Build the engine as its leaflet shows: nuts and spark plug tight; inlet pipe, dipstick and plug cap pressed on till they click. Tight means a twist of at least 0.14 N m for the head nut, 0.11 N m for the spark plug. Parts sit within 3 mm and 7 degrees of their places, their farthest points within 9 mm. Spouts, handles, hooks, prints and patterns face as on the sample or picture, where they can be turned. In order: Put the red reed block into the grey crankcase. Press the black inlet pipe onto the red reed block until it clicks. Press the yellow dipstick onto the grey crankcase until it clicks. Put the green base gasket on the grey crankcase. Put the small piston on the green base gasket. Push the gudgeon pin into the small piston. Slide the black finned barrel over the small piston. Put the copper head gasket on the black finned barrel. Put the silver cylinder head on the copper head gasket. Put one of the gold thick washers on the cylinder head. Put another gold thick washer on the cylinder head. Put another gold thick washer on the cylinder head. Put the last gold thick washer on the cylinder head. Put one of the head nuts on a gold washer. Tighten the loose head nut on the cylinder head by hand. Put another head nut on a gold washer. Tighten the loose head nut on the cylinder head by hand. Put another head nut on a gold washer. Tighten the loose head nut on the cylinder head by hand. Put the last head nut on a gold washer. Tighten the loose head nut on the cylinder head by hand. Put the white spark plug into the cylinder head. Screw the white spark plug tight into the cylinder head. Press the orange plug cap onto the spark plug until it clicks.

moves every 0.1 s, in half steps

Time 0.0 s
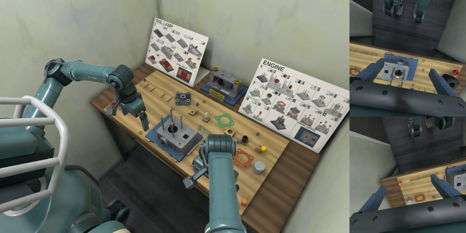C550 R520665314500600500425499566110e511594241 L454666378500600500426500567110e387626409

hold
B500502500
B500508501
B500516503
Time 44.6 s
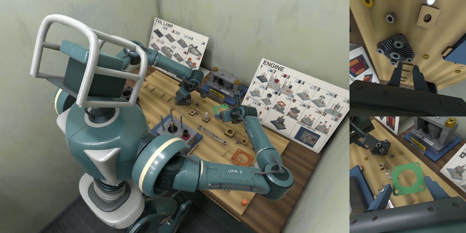C550 R546707424473571565592500538081e565659315 L494718461462587533435501424025e447639455

R419414472500476500500e506462484
R408426468498478501500
R398436465498478501500
R397442463500478500500
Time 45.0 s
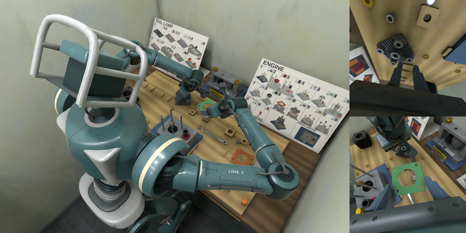C550 R526692417463572559585500553081e565653312 L494718461462587533435501424025e447639455

R395444464500478500500
R395444464500480500500
R393444464500478503500
R394448463500478503500e503476528
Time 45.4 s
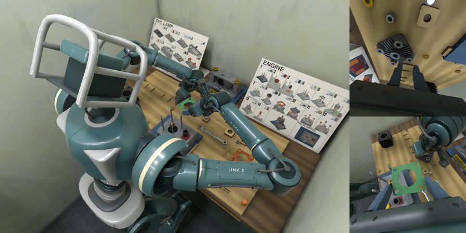C550 R505681409455572553576500565081e566649314 L494718461462587533435501424025e447639455

R397466463500476500500
R405490465500474500500
R436518477500478500500
R469534488498486501500
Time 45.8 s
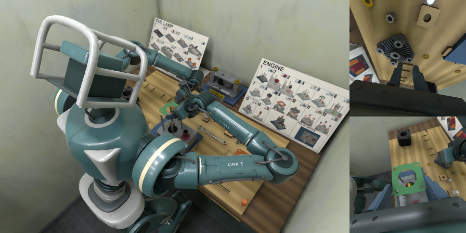C550 R488680403448572545565499576081e566647321 L494718461463587533435501424025e447640455

R489528495498492501500
hold
R500502500
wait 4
R503500500
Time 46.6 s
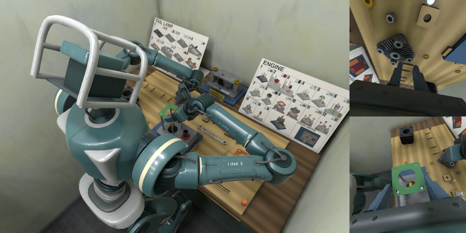C550 R488683403446572544563500577081e566649322 L494718461463587533435501424025e447640455

hold
hold
hold
R500510500503502500500
R499520498506502501500
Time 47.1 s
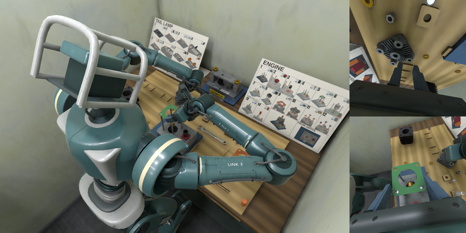C550 R488684403446571545564499577081e566650321 L494718461463587533435501424025e447640455

R499524498
R500520500
hold
R500504500
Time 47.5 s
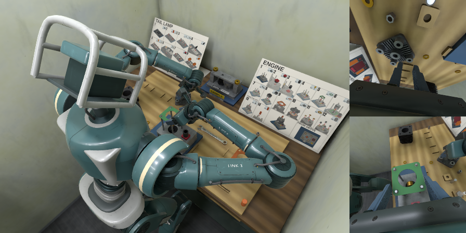C550 R488687403446571546564499577081e566652320 L494718461463587533435501424025e447640455

hold
hold
R500526500
R500550500
R500570500e496528495
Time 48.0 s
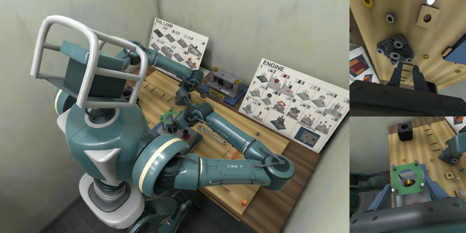C550 R488694403446570546564499577081e565655320 L494718461463587533435501424025e447640455

R500576500e495530496
R499580498e493534497
R499576498
R500556500
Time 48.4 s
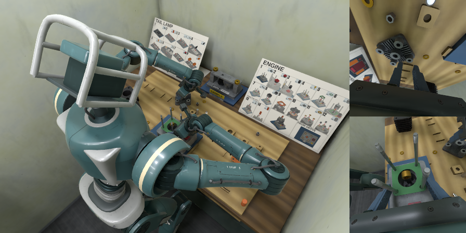C550 R488710403446570546564499577081e564661319 L494718461463587533435501424025e447639455

R500538500
R500518500
hold
R502502499
hold
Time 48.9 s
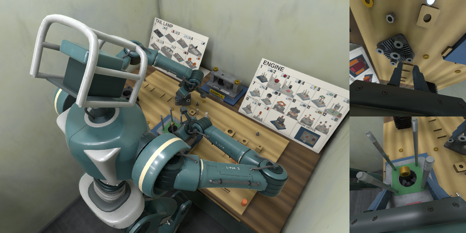C550 R488713403446570546564499577081e564664319 L494718461463587533435501424025e447639455

R502502499499500498511
hold
hold
hold
hold
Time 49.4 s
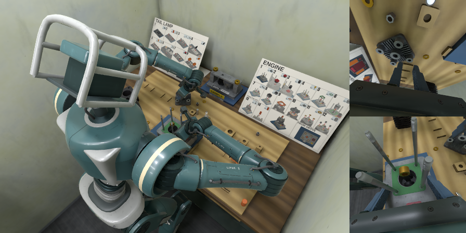C550 R488713403446571546564499577092e564664319 L494718461463587533435501424025e447639455

hold
R499500498
R500492500
R500484500
R500484500
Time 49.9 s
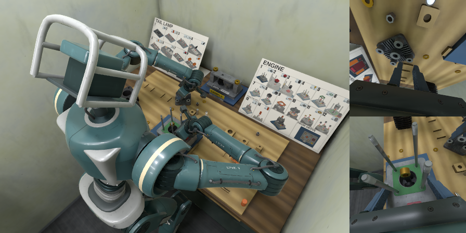C550 R488711403446571546564499577092e564663319 L494718461463587533435501424025e447639455

hold
hold
hold
R514482495498502497496 L515500487
R531466488494504492500 L530500473
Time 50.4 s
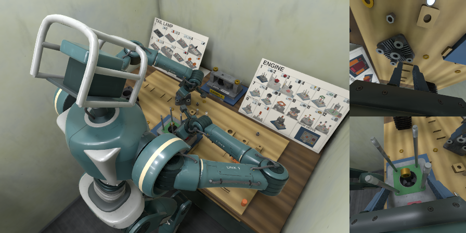C550 R489709403447571546564499576091e564662319 L495718461463587533435501424025e448640454

R566464472487506485496 L537500466
R594472457480510480496 L533500471
R613480448478512476500e500448431 L522500482
R616488446479510478496e494456430
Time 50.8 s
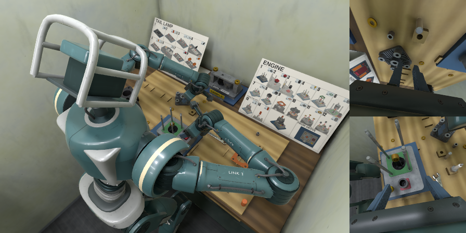C550 R506703395460583540569499572084e565652308 L502718455462587533435501424025e454641449

R618490445478510479500
R618492445479510481496
R620490444479510481500
R620492444477510482496
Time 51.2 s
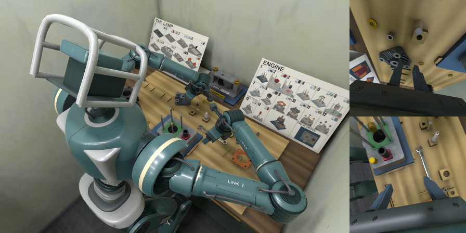C550 R530701383475592529574499567076e562647294 L502718455463587533435501424025e454641449

R618490445476510480500
R617492443476508480496
R618492442476510480500
R618496442477510482496
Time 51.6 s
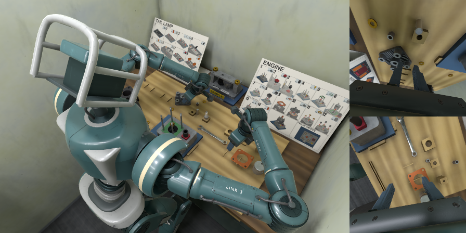C550 R555699372489598515578499562068e560645288 L502718455463587533435501424025e454641449

R614512445474510481500e502494499
R600534450470512479500e505498511
R574556462473512480500e509504523
R547572473476510483500
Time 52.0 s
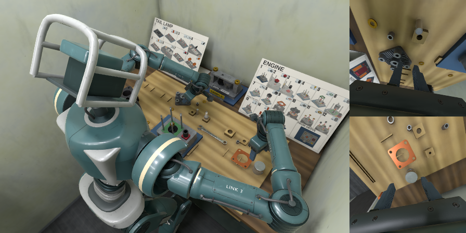C550 R575705362502600497583500556064e561645290 L502718455463587533435501424025e454641449

R526570484481506487500
R513556493486504491500
R503532498
R500512500
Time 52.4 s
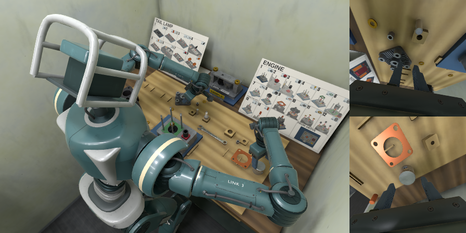C550 R578716360508599486585500553064e562648294 L502718455463587533435501424025e454641449

hold
hold
R500518500499498498500
R502536499499496498500
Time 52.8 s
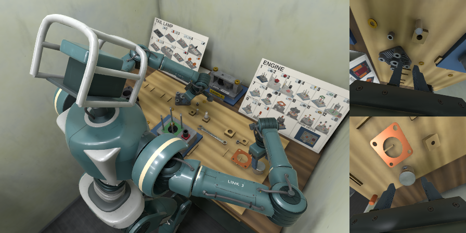C550 R578718360509599486585500553064e562648295 L502718455463587533435501424025e454641449

R500546497500496500500
R500540500
R498524501
hold
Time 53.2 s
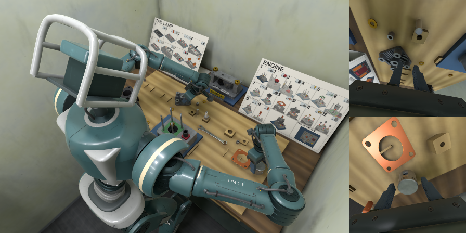C550 R578725360509599486584500555064e563650296 L502718455463587533435501424025e454641449

R500500500
hold
R500500500500500500495
hold
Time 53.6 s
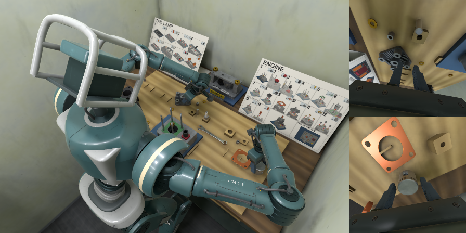C550 R578726360509599487584500555059e563650296 L502718455463587533435501424025e454641449

R500500500500500500495
hold
R500500500500500500495
hold
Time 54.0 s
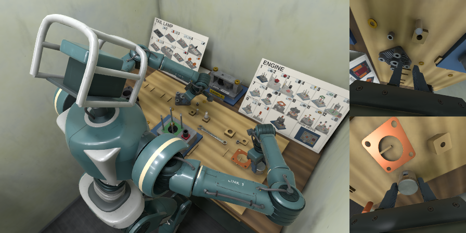C550 R578726360509599487584500555050e563650296 L502718455463587533435501424025e454641449

R500500500500500500495
hold
R500500500500500500495
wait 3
R498476501
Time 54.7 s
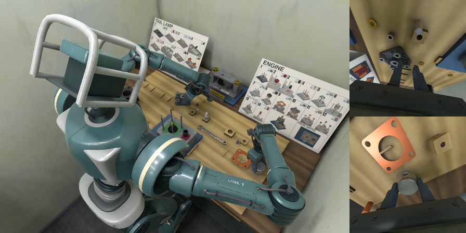C550 R578725360509599486584500555045e563650296 L502718455463587533435501424025e454641449

R492450506
R467428519500496500500 L500500500
R436420531500494500500
R416420544500494500500
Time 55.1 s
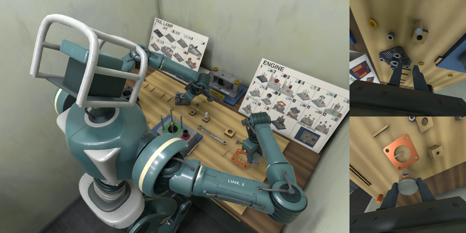C550 R569710364510599487582499557045e563647296 L502718455463587533435501424025e454641449

R408428547500494500500e513480545
R405434549498494501500e515478556
R403434550498492501500e512474568
R403434550500494500500
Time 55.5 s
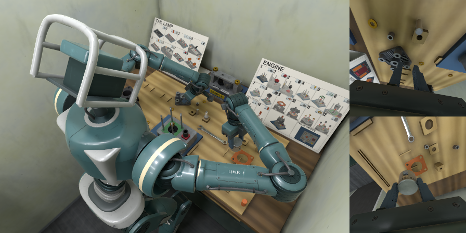C550 R550697374511599487579499561045e565643307 L502718455462587533435501424025e454641449

R403434547500494500500
R402434548501494502500
R402436548500494503500e492452595
R403436550500494500500e483436596
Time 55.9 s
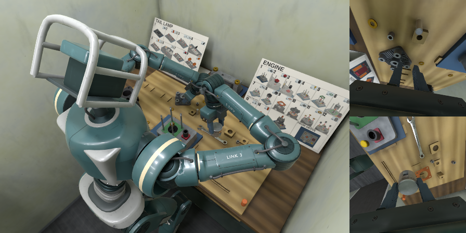C550 R529683384511599487577500564045e565636325 L502718455462587533435501424025e454641449

R401434551500494500500e470422598
R403434550500494500500e461422590
R405434549501494502500e451430587
R403436547501494502500e446446586
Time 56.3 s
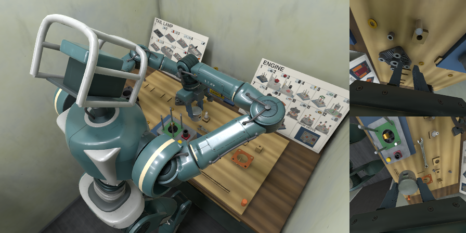C550 R509669394512599488574500568045e557620345 L502718455462587533435501424025e454641449

R402438548501494502500e433434578
R403452550500492500500e427438573
R405474549500492500500e427458573
R426518538501492502500
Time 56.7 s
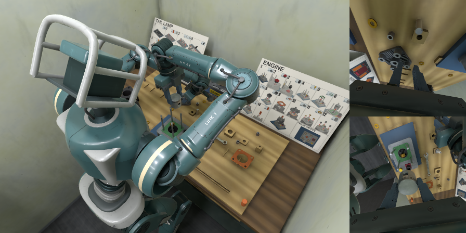C550 R489662404512599488570500572045e543609361 L502718455463587533435501424025e454641449

R453556524501492502500
R478582511500492500500
R492588503500494500500
R498592501500496500500
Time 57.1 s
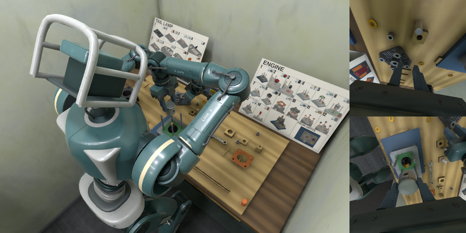C550 R484678406513599489566500575045e539615369 L502718455463587533435501424025e454641449

R502588499500496500500
R502574499500496500500
R500558500
R500532500501498502500
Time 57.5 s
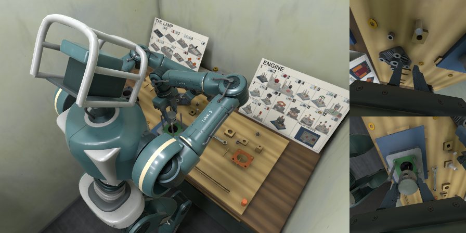C550 R484693406513599489565500576045e540623372 L502718455463587533435501424025e454641449

R500512500
hold
hold
R500508500
R500518500
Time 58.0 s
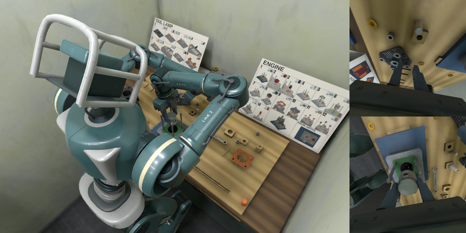C550 R484694406512599490564500577045e540625373 L502718455463587533435501424025e454641449

R500522500
R500518500
R500510500
hold
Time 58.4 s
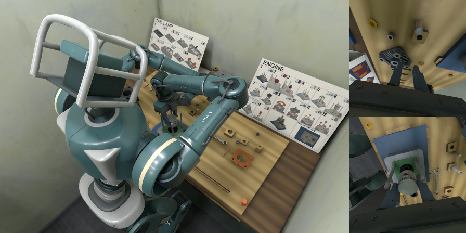C550 R484698406512599489564500577045e540627373 L502718455463587533435501424025e454641449

hold
R500506500
R500514500e495500504
R500520500
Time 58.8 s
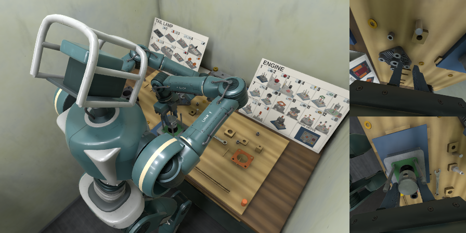C550 R484700406512599489564500577045e540627374 L502718455463587533435501424025e454641449

R500520500
R500520500
R500518500
R500510500
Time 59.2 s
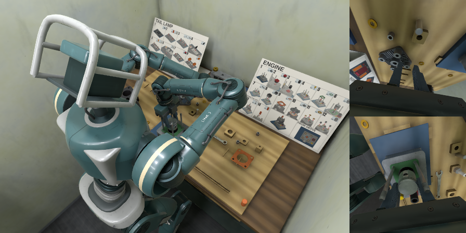C550 R484704406512599489564500576045e540629374 L502718455463587533435501424025e454641449

hold
hold
R500502500499500498510 L515500487
R500502500499500498509 L532500472
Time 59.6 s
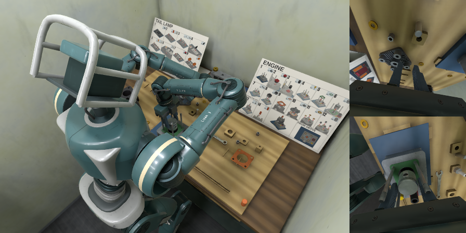C550 R484704406513599489564500576054e540629375 L504718453463587533435501424025e455642449

R500500500500500500500 L552500453
L564500444
R500486500 L559500448
R500474500 L542500465
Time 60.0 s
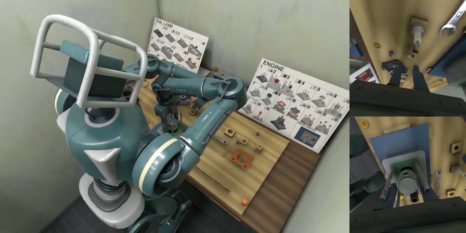C550 R485702406512599489564500576054e540628374 L515718443462587533435501424025e465645437

R500468500 L520500483
R500470500
R500476500
R498486501 L501500502
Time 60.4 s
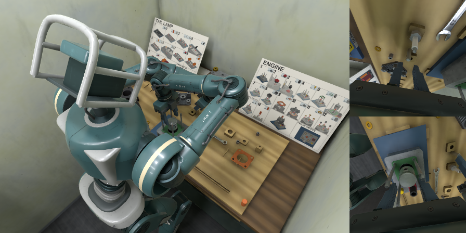C550 R484697406513599489564500577054e540625373 L517718442463587533435501424025e467647434

hold
R500500500
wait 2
R503500498509500513540
R505496494519500523540
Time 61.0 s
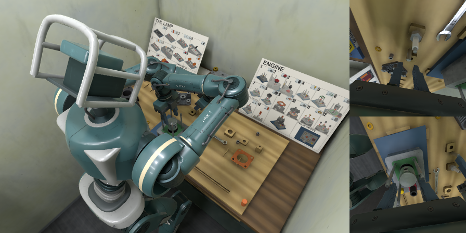C550 R484696406510599491564500577059e542626372 L517718442463587533435501424025e467647434

R507486493521500526540
R504478495519500523532
R503468498516500518500
R502462499512500513500
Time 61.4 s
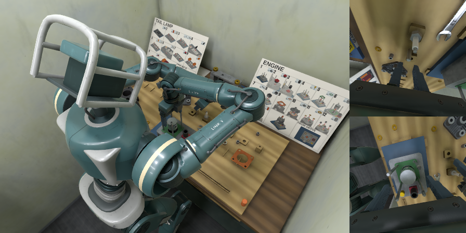C550 R486692405493600505564500577095e552627360 L517718442463587533435501424025e467647434

R503452498507500510500
R509448496504502505500
R540458484500518500500
R574476469495534496500
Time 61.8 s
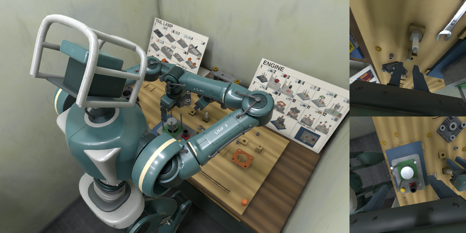C550 R489683403489599509568500574100e555624353 L517718442463587533435501424025e467647434

R604490457492548496500e537492407
R620502451491556494500e536498395
R623516448491560494500e530510395
R621532450489560495500e523524402
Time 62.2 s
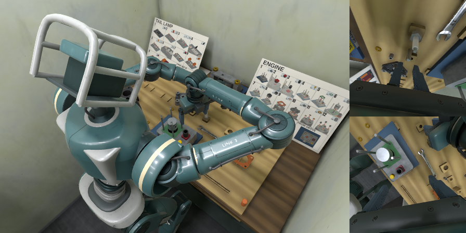C550 R512683394496600507590501543100e562624332 L517718442463587533435501424025e467646434

R619546454488560497500e517532411
R615556454488558497500e511536423
R610562458489556498500e507534434
R612566457489558498500
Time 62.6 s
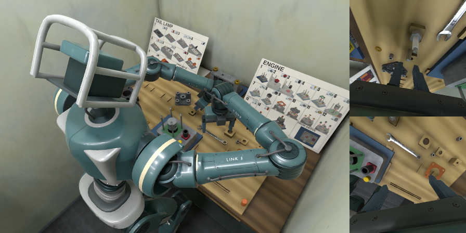C550 R536693385498600500600502502100e565631315 L517718442463587533435501424025e467646434

R610566458490558500500
R606568459490558500500
R589574466491556501500
R571582471491554504500
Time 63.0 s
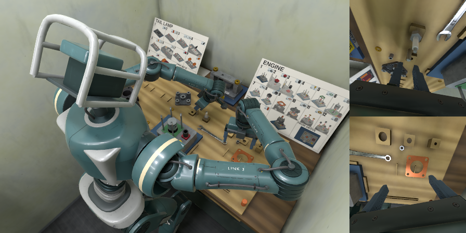C550 R557708377495600494592502461100e565638306 L517718442463587533435501424025e467646434

R545582480492548503500
R522574489494538502500e502516513
R506546498497522500500e502506513
Re501500504
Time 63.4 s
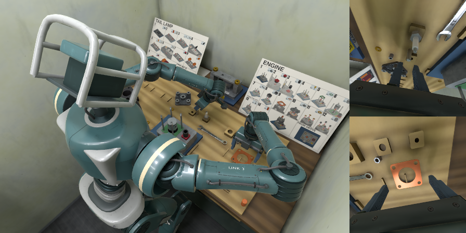C550 R564722374491599491578501438100e565642308 L517718442463587533435501424025e467647434

hold
R500498500
L500502500
L500516500
